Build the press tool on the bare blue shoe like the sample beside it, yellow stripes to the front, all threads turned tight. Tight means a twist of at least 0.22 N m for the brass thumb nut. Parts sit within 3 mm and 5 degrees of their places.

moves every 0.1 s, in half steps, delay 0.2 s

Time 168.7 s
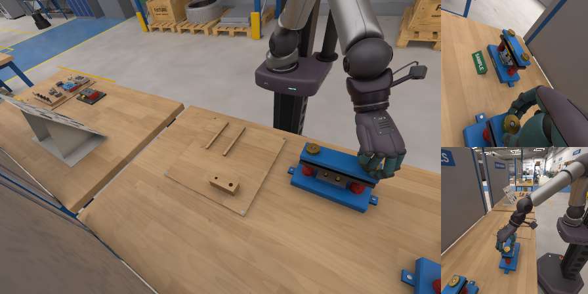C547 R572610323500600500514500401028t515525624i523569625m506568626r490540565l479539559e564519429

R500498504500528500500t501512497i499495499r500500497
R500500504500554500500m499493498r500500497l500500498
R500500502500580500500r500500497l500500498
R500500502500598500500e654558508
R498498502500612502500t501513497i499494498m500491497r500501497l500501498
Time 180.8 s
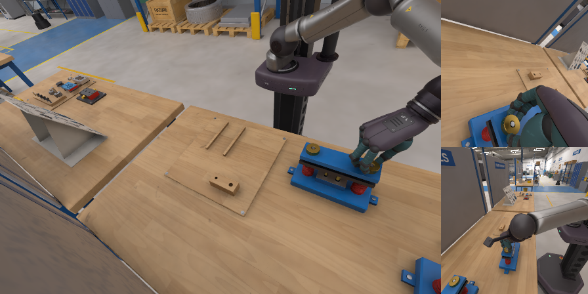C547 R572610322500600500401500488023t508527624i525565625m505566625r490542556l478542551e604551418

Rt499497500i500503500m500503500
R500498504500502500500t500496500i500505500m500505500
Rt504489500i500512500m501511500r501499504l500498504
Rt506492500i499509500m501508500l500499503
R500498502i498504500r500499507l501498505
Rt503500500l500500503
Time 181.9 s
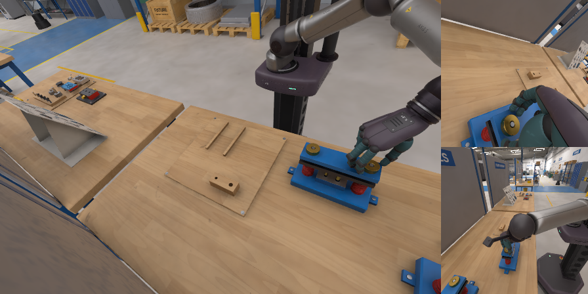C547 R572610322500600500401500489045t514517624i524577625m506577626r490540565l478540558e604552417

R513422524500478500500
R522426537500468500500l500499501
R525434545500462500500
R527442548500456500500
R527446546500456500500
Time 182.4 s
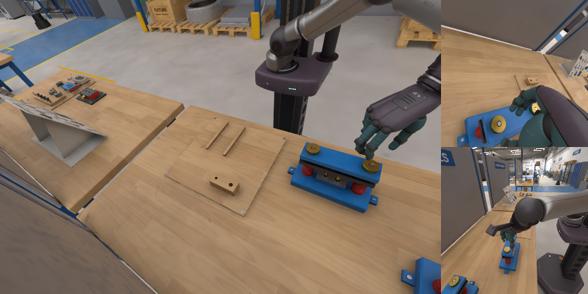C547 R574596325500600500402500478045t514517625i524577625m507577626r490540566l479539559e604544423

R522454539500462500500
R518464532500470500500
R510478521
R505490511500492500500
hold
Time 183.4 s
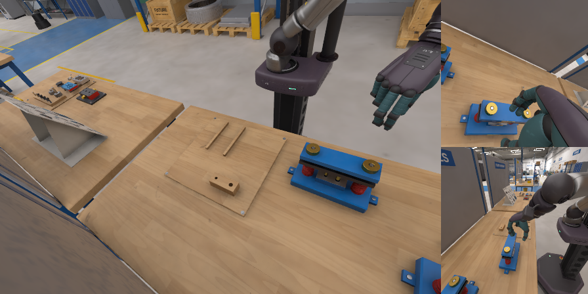C547 R580585335500600500415500448045t514517625i524577625m507577626r490540566l478539560e602530441

R486524482498462500500
R484528480498458500500
R484530480500456500500
R482532480500456500500
R485532478500456500500
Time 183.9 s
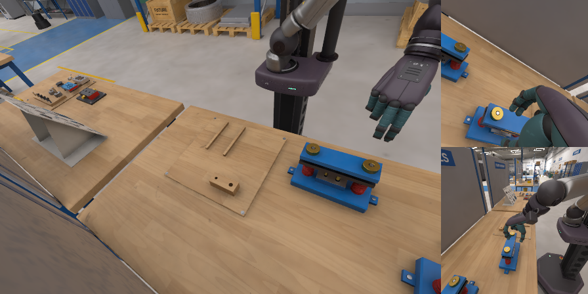C547 R578590331500600500431500428045t514517625i524577625m507577626r490540566l478539560e598527442

R483534478498456500500
R483534478498456500500
R482536480498456500500
R484538480500456500500
R488538484500462500500
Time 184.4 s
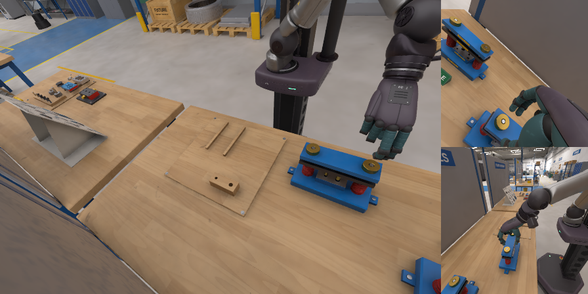C547 R574597326500600500458500409045t514517625i524577625m507577626r490540566l478539560e589523439

R490536487498472500500e469500474
R493526493498486498500e490504483
R496518500498498498500e505508489
R500512502500508500500e515508494
R500510504500510500500e517510496
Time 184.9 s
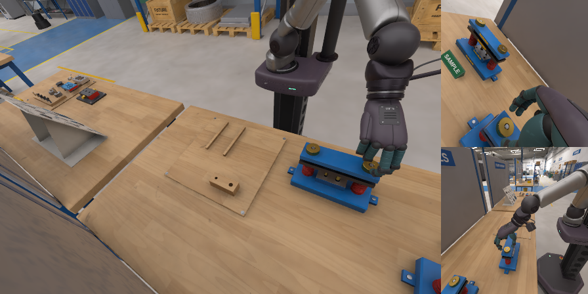C547 R572605322500600500479500402045t514517625i524577625m507577626r490540566l478539560e581522433

R500510504500512500500
R500508504500510500500
R500508504500510500500
R500508502500510500500
R500508502500510500500
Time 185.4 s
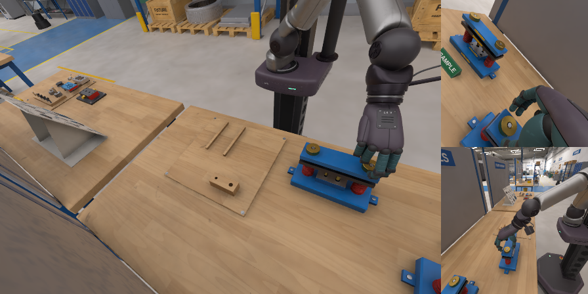C547 R572607323500600500472500404045t514517625i524577625m507577626r490540566l478539560e584523432

R500508502500510500500
R500504502500508500500
hold
hold
hold
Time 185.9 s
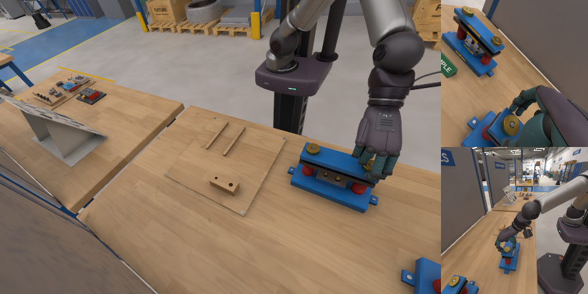C547 R572609322500600500465500406045t514517625i524577625m507577626r490540566l478539560e587526432

Rt501506500i500496501m500494500
hold
Rt500505500i500495500m500494500
Rt500505500i500493500m500494500
Rt500505500i500493500m500494500
Rt500505500i500493500m500494500
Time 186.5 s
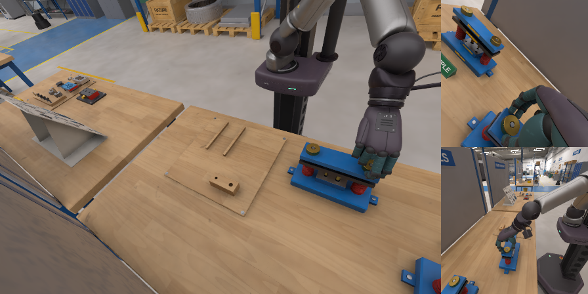C547 R572609322500600500465500406033t515523625i524572626m507570626r490540566l478539560e588526432

Rt500502499i500497499m500498499
Rt501515496i499492498m499493497r500500499l500500499
Rt502528490i498486495m499487494r500500497l501500497
R500498504t504537485i497482493m499482492
R500498504498502500500t503532488i497484495m500484494r500500497l501501497
R498498504500518500500t502525492i498487496m500488495r500500497
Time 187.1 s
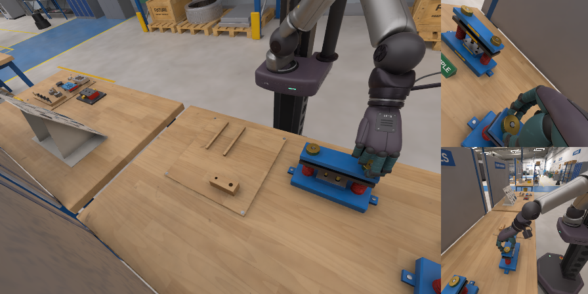C547 R572610322500600500465500406025t515526624i524566625m506567625r490540564l479539558e588526432

R498498504500540500500r500500497l501501498
R498498502500570500500r500500497l500500498
R498498504500592500500t505528490i497485495m499485494r500500497l500500498
R498498504500606502500t508531488i497484495m499483493l500500498
R495498505500606502500t512534486i497483494m499481492r500501498l500501498
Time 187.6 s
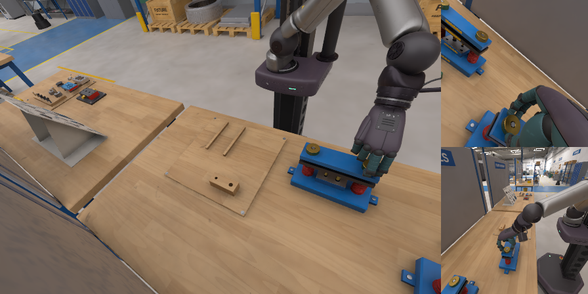C547 R572610322501600500442500418025t510527624i525565625m507568625r490540560l479540554e595530431

R495498507500578502500t515534487m498480492
Rt518533487r500501499l500501499
Rt521533487i495486495m497479491r499501499l500501499
Rt522534487
Rt522534486i495484494r500501499
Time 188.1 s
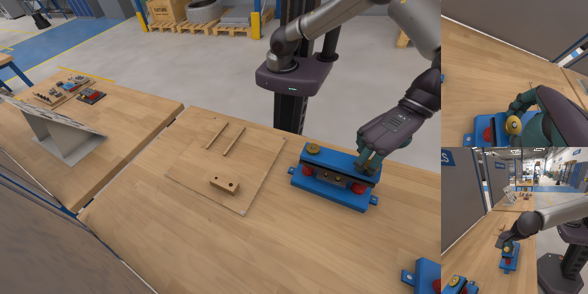C547 R573610322500600499408499461022t504528623i526562625m507569626r490541557l478541552e606546424

Ri495481493m501485494r500502499
hold
Rt511518495i497490497m500492497r499500500
Rt499500500i501500500m499499500r500499500
Rt500498500i500502500m499502500
Rt501496500i500504500m499504500
R500498502500502500500t503490500i500510500m500510500r500499502l500499501
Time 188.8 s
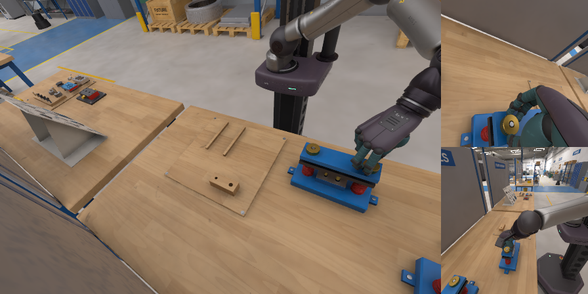C547 R572610323500600500408499462025t507526624i526566626m505566625r490542556l478542551e606547424

Rt506489500i499511499m501512499r500499506l501497503
Rt506494501i498507500m501506500l501498505
Ri498502500l500499503
R498488504t502501500i499499500r500500502l500500502
R495470505500498500500m501500500r500500502l500500502
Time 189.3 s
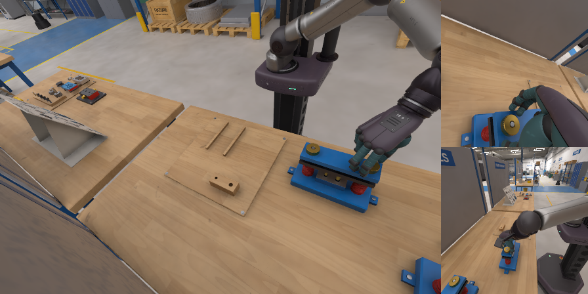C547 R572610322500600500407500463047t513515624i525578625m505577625r490541562l479539555e606547424

R487458510500490498500t501501500r500500502
R474460519500476498500r500500502l501500502
R460472527500466500500r500500502
R454482533500460500500l500500502
R452488534500458500500r500499501
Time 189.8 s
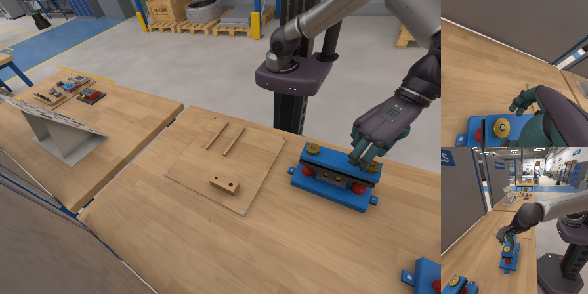C547 R569604324500600500410500456045t515517624i524577625m506577625r490541565l479539558e604543426

R450492534500458500500l500500501e465442542
R450494534500458500500
R452498534498458500500
R452498534498458500500
R450500534498458500500
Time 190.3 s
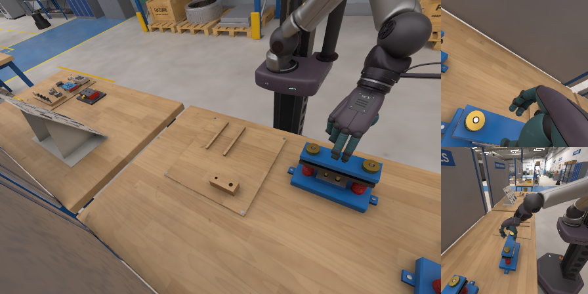C547 R559602331500600500428501430045t515517624i524577625m506577625r490540566l478539559e597529435

R450502534500458500500
R450504534500458500500
R456508531500462502500
R465514526500468502500
R476518519500480500500
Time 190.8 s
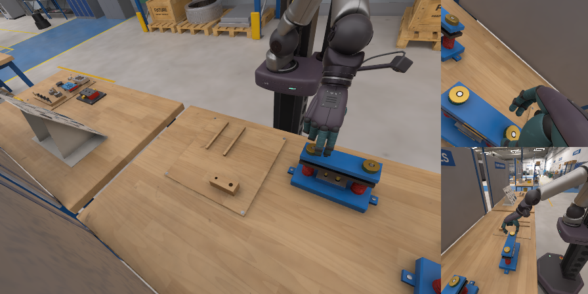C547 R548603338500600500454500411045t515517624i524577625m506577625r490540566l479539559e581517442

R486516512500494500500
R495512505498504500500
R500510504500510500500
R500508502500512500500
R500508502500512500500
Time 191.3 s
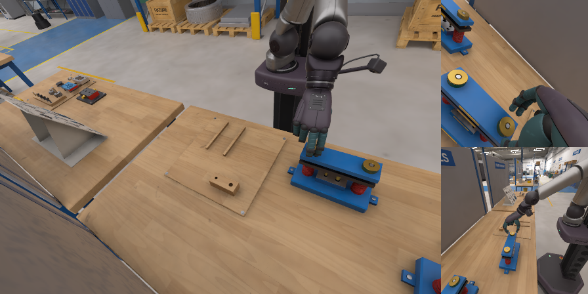C547 R544606340500600500463500407045t515517624i524577625m506577625r490540566l479539559e572514443

R500508502500510500500
R500510504500510500500
R500510504500510500500
R500508502500510500500
R498506502500508500500
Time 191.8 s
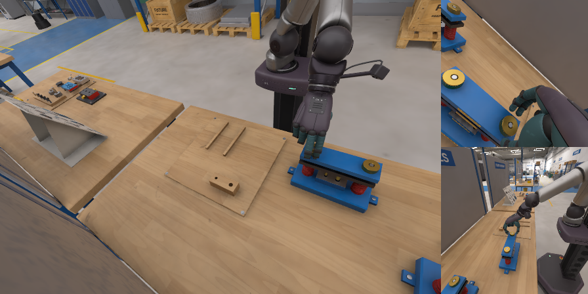C547 R544608340500600500455500411045t515517624i524577625m506577625r490540566l479539559e576516442

hold
hold
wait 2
Rt500505500i500495500m500495500
hold
Rt500505500i500495500m500495500
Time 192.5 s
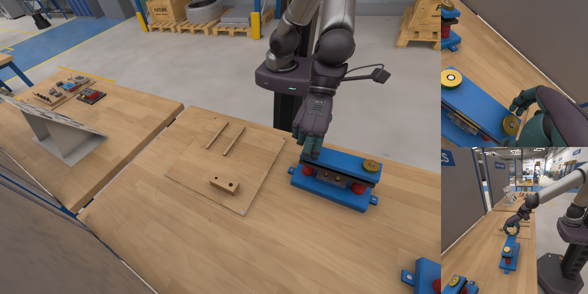C547 R544609340500600500451500413045t515517624i524577625m506577625r490540566l479539559e579517441

Rt500504500i500495500m500495500
Rt500504500i500495500m500495500
Rt500504500i500495500m500495500
Rt500499500i500498500m500495500
Rt500506499i499497499m500498499
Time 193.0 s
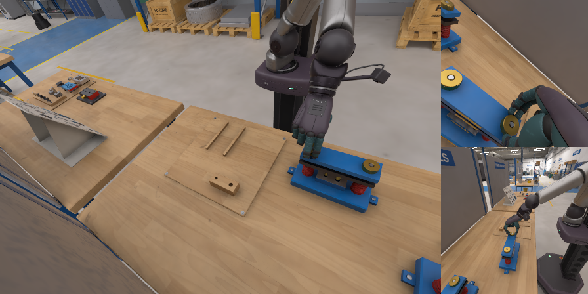C547 R544609340500600500451500413030t515523625i524569625m506569625r490540566l479539559e579517441

Rt502520495i498491498m500492497r500501498l500501498
Rt503532488i498485495m499487494r500500497l501500497
R500500504498504500500t504535486i498483494m499485493r500500497l501501497
R500500502500520500500i498482494m499483493r500500497l501501498
R500500502500542500500r500500497l500500498
R500500502500570500500r500500497l500500498
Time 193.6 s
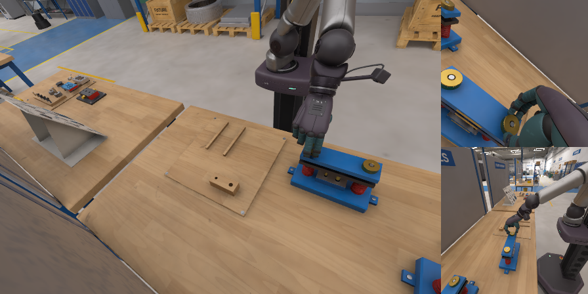C547 R544610340500600500451500413025t514526624i524567625m506566625r490540563l479539557e579517441

R498498504500592500500t507534487r500500497l500500498
R498498504500606500500
R498498504500606500500t513533487m499482492r500501497l500501498
R500498504500576502500t516533487l500501498
R498498504500542502500t519533487i495485495m499482492e526546471
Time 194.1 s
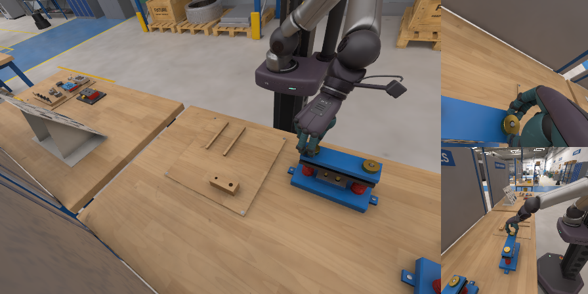C547 R544610340501600500415500447023t506528623i526565625m506567625r490540559l479540554e598530436

R497498508t520533487m499481492r499501499l500501499
R497498508
Rt521534486r500502499
Rt515526492i497488496m500485494
Rt505509498i499496499m500495498r500499500
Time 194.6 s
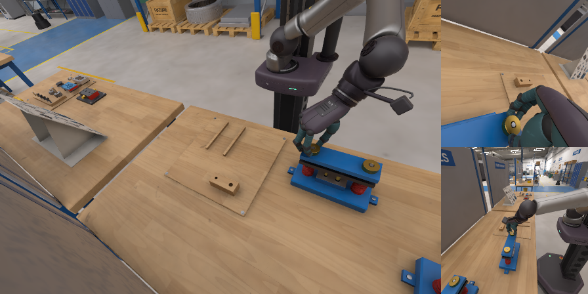C547 R544610340499600499403499477023t506528623i525564625m505568625r490542557l478542551e605540430

Rt499499500i500501500m500501500
Rt499497500i500503500m499503500
Rt500495500i499505500m500504500
Rt504489500i499511500m500510500r500500502l500499501
Rt506491501i498510500m501506500r500499506l501497503
Rt506495501i498506500r500499505l501498506
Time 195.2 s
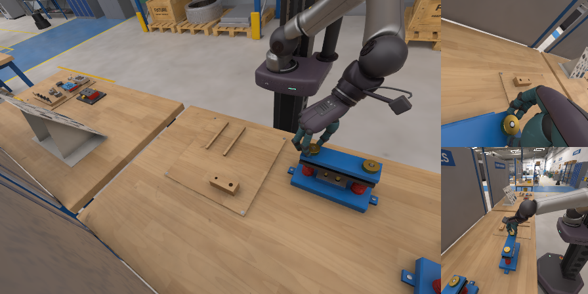C547 R544609340499600500402499478030t506524623i526568625m505571625r490541556l478542551e605540430

Rt504500501i499501500
Rt503501500r500500502l500500503
Rr500500502l500500502
R498498502500500498500r500500502l500500502e482482500
Rr500500502e463464504
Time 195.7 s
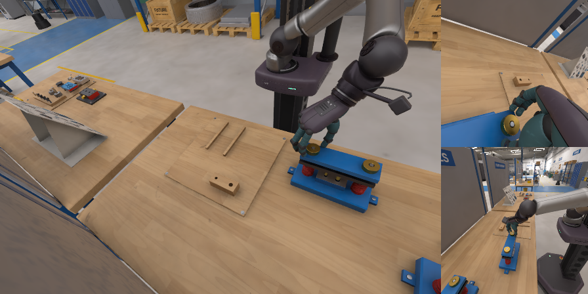C547 R544610340499600500402499478046t514517624i524577625m506577626r490540563l478539557e605540430

Rr500500502e449452504
Re445452505
Re443454505
Re441458503
R502494502e441462503
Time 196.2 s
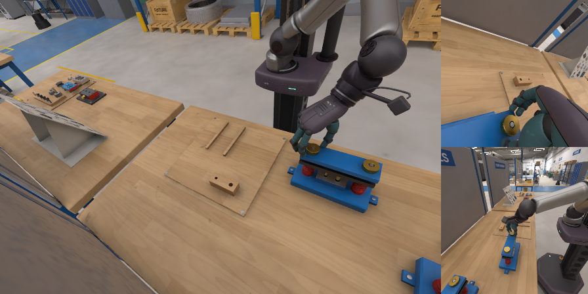C547 R544610340500600500402500478045t515517624i524577625m506577626r490540566l478539559e598533430

R502474504e449464508
R501450506500498500500e459466519
R506430515500488500500
R513422526500478500500
R522428537500466500500
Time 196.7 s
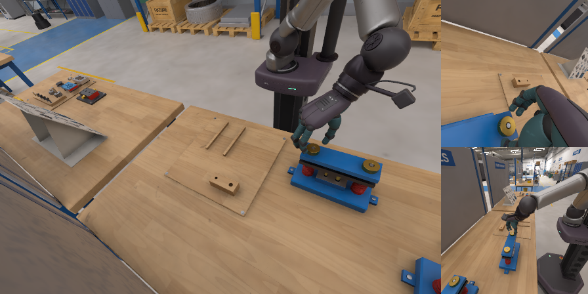C547 R544605340500600500403500478045t515517624i524577625m506577626r490540566l478539559e586525432

R525436543500460500500
R527444546500458500500
R527446546500458500500
R523454541500462500500
R518464532500470500500
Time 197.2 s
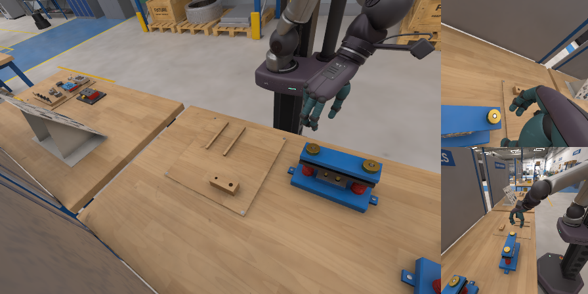C547 R549590348500600500412500453045t515517624i524577625m506577626r490540566l478539559e578515447

R512478522500482500500
hold
hold
hold
hold
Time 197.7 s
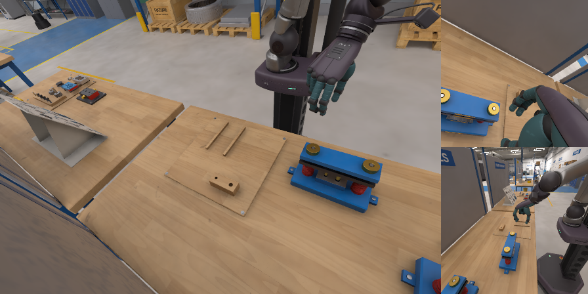C547 R552584353500600500421500439045t515517624i524577625m506577626r490540566l478539559e569509458

hold
hold
hold
R498500504
hold
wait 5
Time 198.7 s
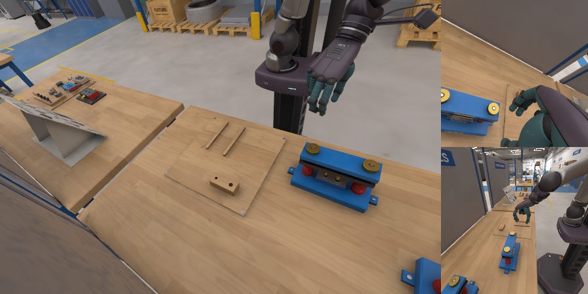C547 R552585353500600500421500439045t515517624i524577625m506577626r490540566l478539559e568509458

hold
hold
hold
hold
hold
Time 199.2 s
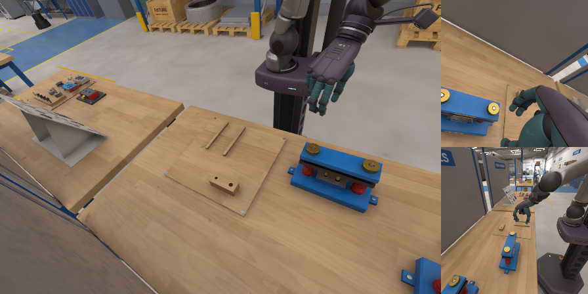C547 R552585353500600500421500439045t515517624i524577625m506577626r490540566l478539559e568509458

done
